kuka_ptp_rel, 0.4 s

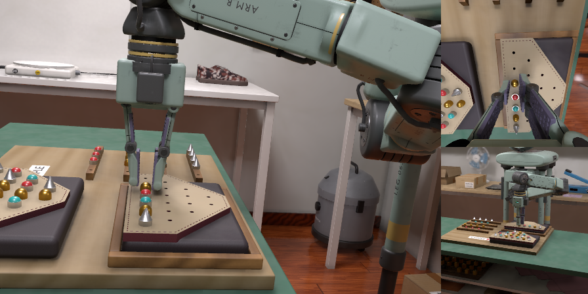R joints -74 106 73 104 70 102 58, 661 155 78, 0 0 -100, -100 4 0, 17. Torso joints 552. Camera 671 789 258, -16 -96 -21, -99 15 9

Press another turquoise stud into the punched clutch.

PTP_REL {A1 2.99, A2 2.56, A3 -2.10, A4 1.69, A5 -3.49, A6 0.41, A7 -5.92}
GRIP(26.4)
